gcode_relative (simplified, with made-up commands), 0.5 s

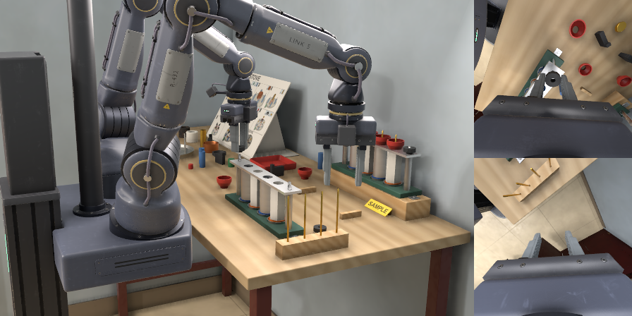R 391 -391 206, 0 0 -100, 88 -48 0, 49. L 398 125 154, 0 0 -100, 86 51 0, 30. Base. Camera -245 -1334 549, 39 89 -26, 92 -40 0

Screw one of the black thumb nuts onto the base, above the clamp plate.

T2 G91 G1 X0.1 Y-0.6 Z-12.1 A0.1 B0.1 C0.1 S0.0
